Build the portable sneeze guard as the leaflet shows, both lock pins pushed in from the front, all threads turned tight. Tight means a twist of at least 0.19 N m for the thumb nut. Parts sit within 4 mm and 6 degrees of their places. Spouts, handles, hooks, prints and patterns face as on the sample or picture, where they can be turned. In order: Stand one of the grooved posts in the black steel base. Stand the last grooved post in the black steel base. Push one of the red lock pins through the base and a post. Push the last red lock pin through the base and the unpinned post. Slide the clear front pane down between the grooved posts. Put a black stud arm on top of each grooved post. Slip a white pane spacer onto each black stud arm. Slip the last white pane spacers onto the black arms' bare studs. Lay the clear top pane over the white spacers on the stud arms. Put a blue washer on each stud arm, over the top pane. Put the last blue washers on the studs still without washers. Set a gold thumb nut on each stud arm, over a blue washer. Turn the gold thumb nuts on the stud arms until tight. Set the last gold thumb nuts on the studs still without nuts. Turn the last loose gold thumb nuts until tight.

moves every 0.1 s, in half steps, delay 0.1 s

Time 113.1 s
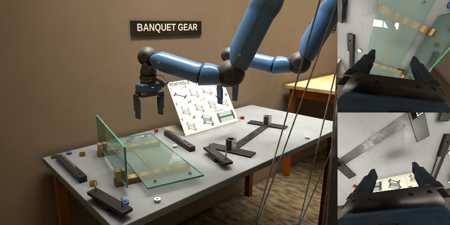C514 R573584625500600500418500443094e644532589 L479577544500600500418500443094e555533521

hold
R504494502 L493494500
R510486503501502502500 L483484500
R516472506502506503500 L463468499500498500500
R522458511503508505500 L446452499500496500500
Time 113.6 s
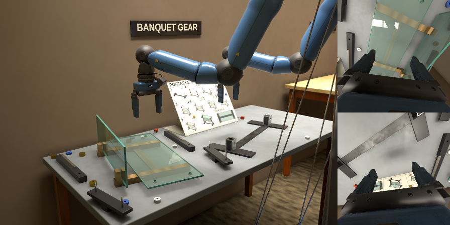C514 R574582626499600500417500444094e644533589 L477575544500600500418500442094e553532521

R528452515505510507500 L436444499
R529450514503510508500 L433442498500498500500
R529448514503510508500 L431442499500496500500
R531450513505510507500 L434442500
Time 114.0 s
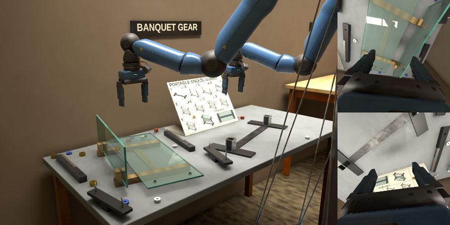C514 R579572629495600503414497449094e649534588 L464565544500600500419500441094e539525524

R527458510503508505500 L446450499500498500500
R517472507502504503500 L462464498
R510484503501502502500 L477480499
hold
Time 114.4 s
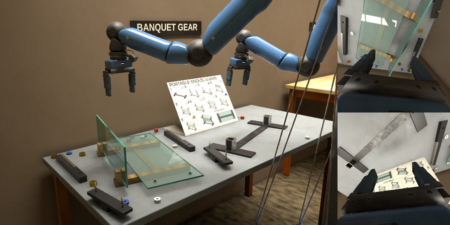C514 R585563631490599506411494454094e653535588 L451554543501600500421501439094e527515525

hold
hold
hold
B501504500
B503514498
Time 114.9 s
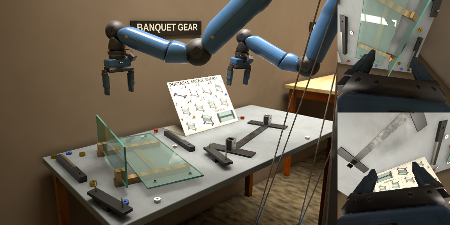C514 R585562631490599506411494454094e653535588 L451553543500600500421500439094e526514526

L499500498500498500500 B506527497
B509539495
R488500496 B512548495
B513553494
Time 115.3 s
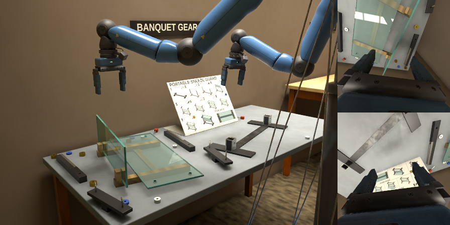C514 R575562627490599506411494455094e643535584 L440552541499600500420499440094e517515523

B513553494
B511548494
B509540495
B507529497
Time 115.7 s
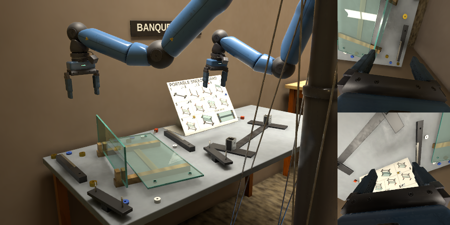C514 R553563619491599507410495457094e622535575 L416554535501600500419501441094e494514516

B504517498
hold
hold
hold
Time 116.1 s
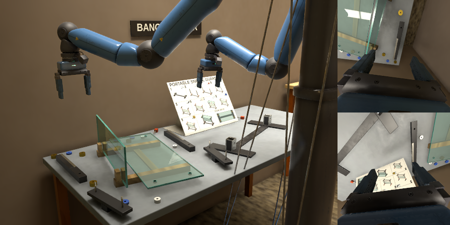C514 R547562617491599507410495457094e614535572 L410554534501600500419501441094e486514514

hold
hold
hold
hold
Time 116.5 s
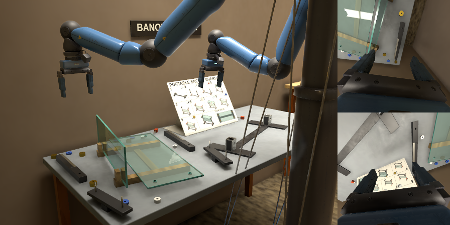C514 R549562618490599506410494457094e615535572 L412553535500600500419500441094e486514514

hold
hold
hold
L503500500
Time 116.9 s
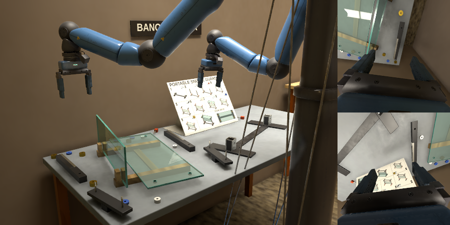C514 R548562618491599506410494457094e614535572 L411553534500600500419500441094e486514514

R500506500e500508500 L500508500e500508500
R499518498e500518500 L499518498e500518500
R499528498e500528500 L499526498e500526500
R500534500e500534500 L500534500e500534500
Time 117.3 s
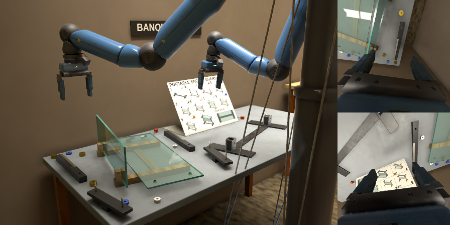C514 R548564618491599506410494457094e614537572 L412555534500600500419500441094e486516514

R501542502e502540499 L500542500e500540500
R501550502e503542498 L500550500e502542499
R500548500e503542498 L500548500e502542499
R499540498e500540500 L500540500e500542500
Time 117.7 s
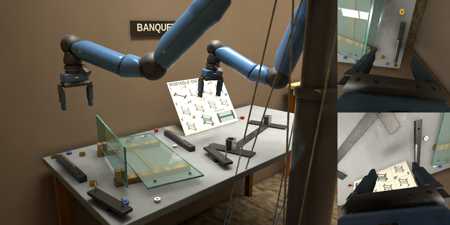C514 R548575618491599506410494457094e615546572 L411566534500600500419500441094e486525514

R499538498e500540500 L500538500e500540500
R500538500e500540500 L500538500e500540500
R503540500e500540500 L500540500e500540500
R503538500e500540500 L500538500e500540500
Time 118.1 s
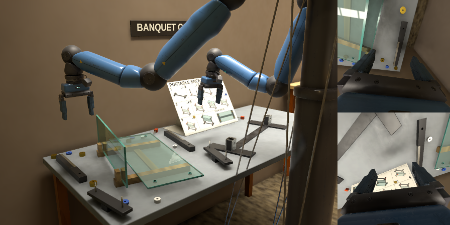C514 R548584618491599506410494457094e615555572 L411575534500600500419500441094e486534514

R500536500e498540501 L500536500e500540500
R500540500e498540501 L500538500e500542500
R500542500e500542500 L502540499e500542500
R500542500e500542500 L502542499e500542500
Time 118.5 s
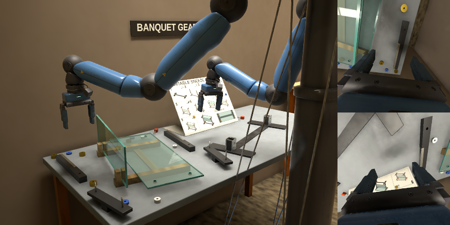C514 R548593618491599506410494457094e615564572 L411584534500600500419500441094e486543514

R500538500e500540500 L500540500e500540500
R500538500e500540500 L500538500e500540500
R500540500e500540500 L500538500e500540500
R500540500e500540500 L500540500e500540500
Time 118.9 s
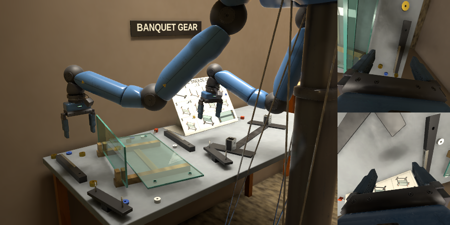C514 R548602618491599506410494457094e615573572 L411593534500600500419500441094e486552514

R500540500e500540500 L500540500e500540500
R500540500e500540500 L500540500e500540500
R502538499e500540500 L500538500e500540500
R502538499e500540500 L502538499e500540500
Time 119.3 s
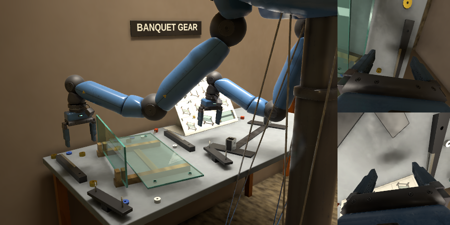C514 R548612618491599506410494457094e615582572 L411602534500600500419500441094e486561514

R500538500e500540500 L502538499e500540500
R500534500e498540501 L500534500e500540500
R500526500e495538504 L500526500e497538502
R500516500e497526502 L501516502e498524501
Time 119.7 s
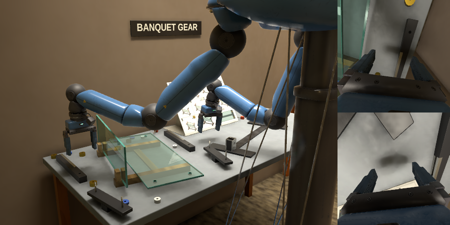C514 R548619618491599506410494457094e615591572 L411610534500600500419500441094e486570514

hold
hold
hold
hold
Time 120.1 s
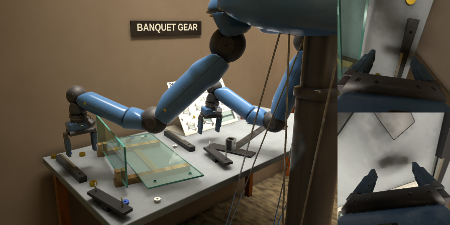C514 R548621618490599506410494457094e614594572 L411611534500600500419500441094e486573514

hold
L489508498500500500460
L476516495500498500460
L461524492500498500460
L451530492500498500460
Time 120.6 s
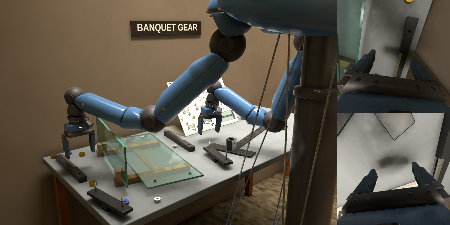C514 R548621618491599506410494457094e614594572 L409613534500600500419500441090e484571514

L460526493
L474516495
L488506497
hold
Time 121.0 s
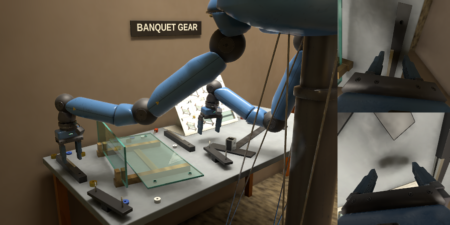C514 R548621618491599506410494457094e614594572 L401619533501600500420501440050e478564514

hold
hold
hold
L500512500
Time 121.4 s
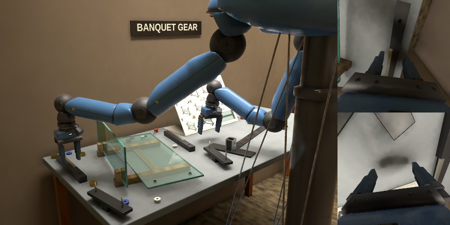C514 R548621618491599506410494457094e614594572 L400619532500600500420500440050e478564514

L500524500500498500500
L500534500
L500538500500500503500
L501536502
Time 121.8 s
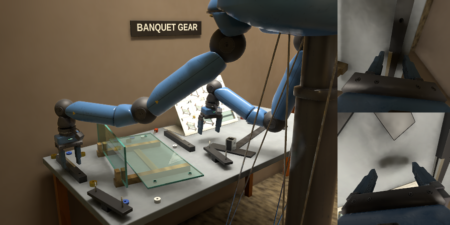C514 R548621618491599506410494457094e614594572 L400625532500600500420500439050e477564514

L501528502500500500460
L500516500500500500460
L497506500501500502460
hold
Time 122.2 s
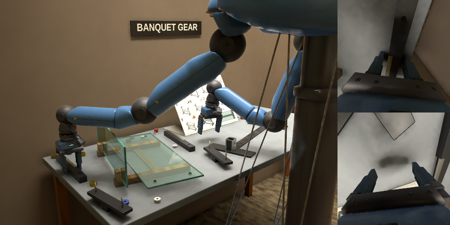C514 R548621618491599506410494457094e614594572 L400630533499600500420499440049e478564514

L502500499500500500460
L502498499500500500470
hold
L500498500
hold
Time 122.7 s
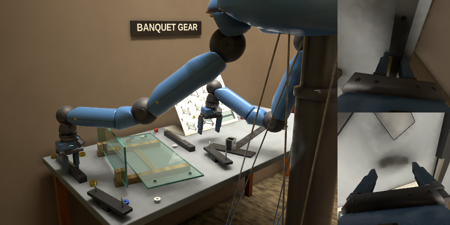C514 R548621618491599506410494457094e614594572 L400630533499600500420500440029e478564514

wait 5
L500496500
hold
hold
R498496501500496503460 L500482500
R494490505500492507460 L501464502
R489482508500486510460 L502442506
R488476511501482514461 L502424513503502500500
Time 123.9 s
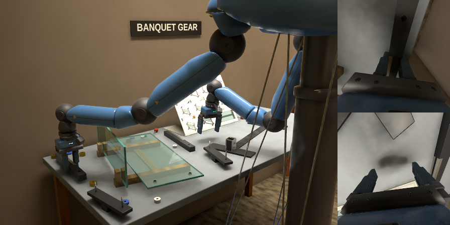C514 R547620618488599506411492455091e614594572 L400627533499600500420500440029e478564514

R486474511502480516500 L504418535508508507500
R484476512501478514500 L506420558514514512500
R484474512501478514500 L512424569516518515500
R484474512502480516500 L513420573518520517500
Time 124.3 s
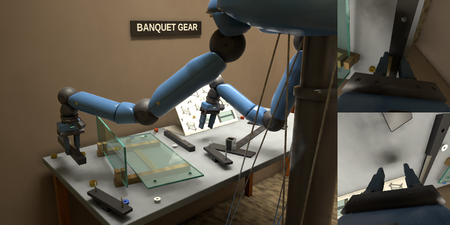C514 R544615621477597504421483442052e614593574 L401611540495600506417499444029e480566516

R484472512502480516500 L517418570519520518500
R484472512500478517500 L521416567519520518500
R486474511500478517500 L527418565519520518500
R486474511502480516500 L533418563519522516500
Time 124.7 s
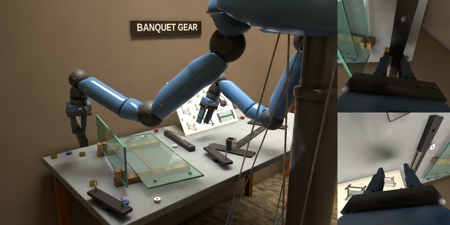C514 R541610623466594501432476431052e614593577 L404595554485597519411494456029e483569519

R486472511502480516500 L537420562519524516500
R484472509502478516500 L541422564519524516500
R486474511502478516500 L548430564520526513500
R487474510502480516500 L555436566520528510500
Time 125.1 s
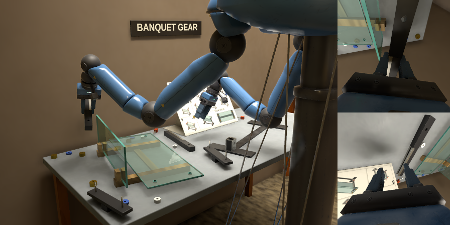C514 R537604625455589495448469421052e613591580 L411578568477591536405488471029e486570523

R487472510502480516500 L559446565519530506500
R486472508502480516500 L564456565518532504500
R487472510502480516500 L567468562517532502500
R487472510502478516500 L573480560516532498500
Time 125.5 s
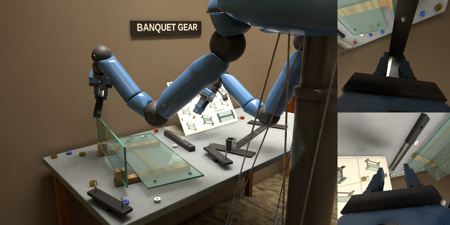C514 R534598628446583489465465413052e612590584 L423565583481583553402484490029e488570526

R486472508502478516500 L581492557516532495500
R486472508502480516500 L587502552516532495500
R489472508502480516500 L593510547517530492500
R489472508502480516500 L597518542514530489500
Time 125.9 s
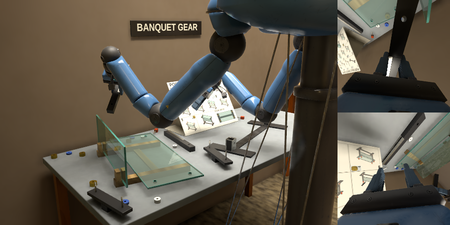C514 R530591630438575479487463408052e610588589 L443563598499575566402485516029e493574529

R489470508502480516500 L599524538513530488500
R488472507502480516500 L599528535515530486500
R489472508503480518500 L598530534512530483500
R490472507503480518500 L595532533511530482500
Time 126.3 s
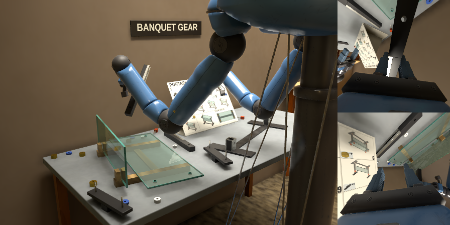C514 R527585632433568470506464407052e609585594 L464568607521566572407490536029e502580529

R490470507502480516500 L591530534510528480500
R489472506502480516500 L587530532509528478500
R489472506502480519500 L581528534508528477500
R490472507502480519500 L575528536506526475500
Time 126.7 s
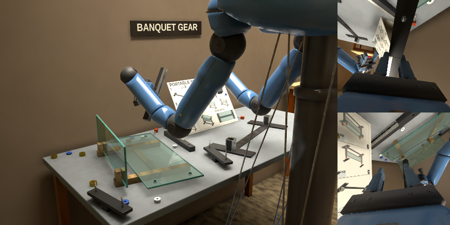C514 R525579634430560461525468408052e607581599 L485575614546556569417500556029e509584530

R490470507502480516500 L571524534505526476500
R490470507502480516500 L570522533504526475500
R492472506503480518500 L568522534504524475500
R492472506502482516500 L566520531502522476500
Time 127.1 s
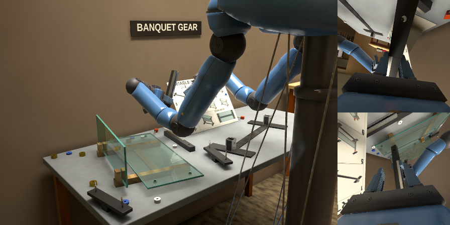C514 R523573635430551450543474413052e604577605 L501581622569543559431512572029e512583533

R494478505501486512500 L551514521503518480500
R497486502502490509500 L532508513503512488500
R499492498 L515502504501506494500
L504498499
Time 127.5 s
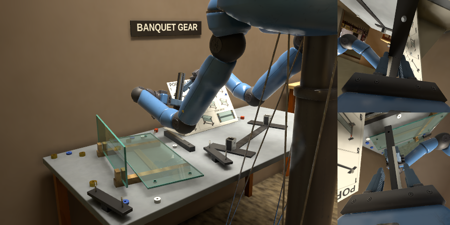C514 R521568637431545443554479418052e602573609 L512585627581532549444519580029e514582538

hold
hold
R494504495
R486508488
